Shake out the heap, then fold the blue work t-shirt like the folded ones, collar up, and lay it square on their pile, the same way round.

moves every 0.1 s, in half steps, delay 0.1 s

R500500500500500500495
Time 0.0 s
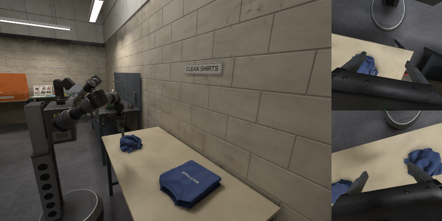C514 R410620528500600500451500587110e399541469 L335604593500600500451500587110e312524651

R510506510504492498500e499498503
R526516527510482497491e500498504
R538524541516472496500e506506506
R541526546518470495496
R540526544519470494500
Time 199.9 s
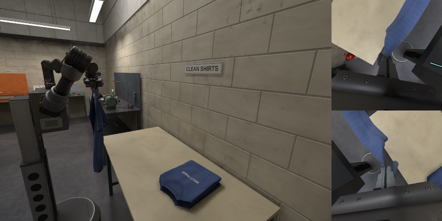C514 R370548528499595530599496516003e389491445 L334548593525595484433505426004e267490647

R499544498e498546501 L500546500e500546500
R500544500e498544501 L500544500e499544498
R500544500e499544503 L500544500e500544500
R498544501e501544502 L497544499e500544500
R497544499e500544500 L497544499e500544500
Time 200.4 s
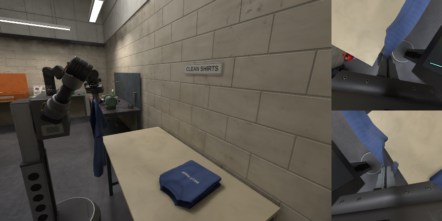C514 R370559528499595530599496516003e389502445 L334559593525595484433505426004e267501647

R500540500e498542501 L500540500e499542498
R500542500e498542501 L500542500e499542498
R500544500e500544500 L500544500e500544500
R500546500e500544500 L500544500e500546500
R500544500e500544500 L500542500e500546500
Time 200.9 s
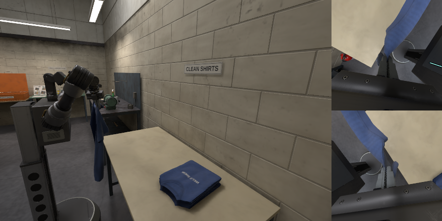C514 R370570528499595530599496516003e389512445 L333570592525595484433505426004e267512647

R499542498e500544500 L500544500e500544500
R499542498e500544500 L500544500e500544500
R499544498e500544500 L500544500e500544500
R500542500e498544501 L500540500e499544498
R500542500e498544501 L500540500e499544498
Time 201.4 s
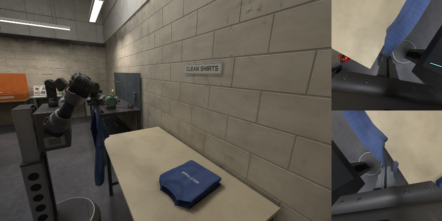C514 R370581528499595530599496516003e389523445 L334581593526595484433505426004e267523647

R500536500e496542500 L497538499e498542496
R500530500e493538499 L497532499e495538496
R500522500e496526500 L500522500e498528496
Re498514501 L500512500e499514498
Le500504500
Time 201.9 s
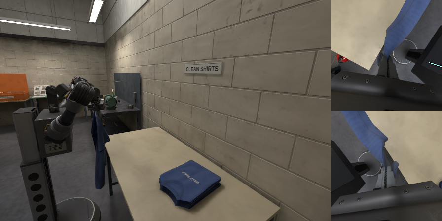C514 R370588528499595531599496516003e388531445 L334588593526595484433505426004e267531646

hold
hold
hold
B502500500
B509500500
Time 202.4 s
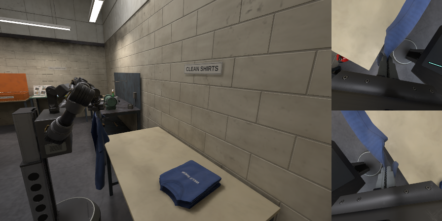C514 R370588528499595531599496516003e388531445 L334589593526595484433505426004e267531647

B520500500
B532500500
B544500500
B553500499
B560500499
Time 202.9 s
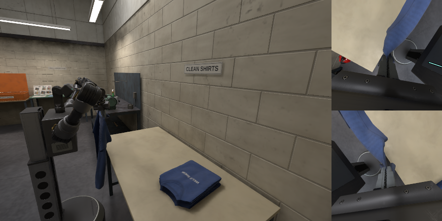C514 R383588536500595531599495516003e404531454 L346588600526595484433505426004e282531656

B565500500
B567500500
B567500500
B565500499
B561500500
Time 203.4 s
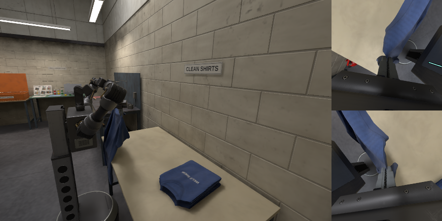C514 R413588553499595530599496516003e433531471 L376589618525595484433505426004e312531673

R496500497 B554500500
B544500500
B534500499
B523500500
B511500500
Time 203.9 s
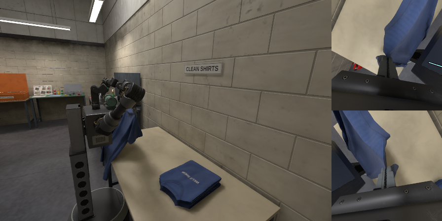C514 R433589566499595530599496515003e452531482 L397589630525595483433505426004e331531684

hold
hold
hold
hold
hold
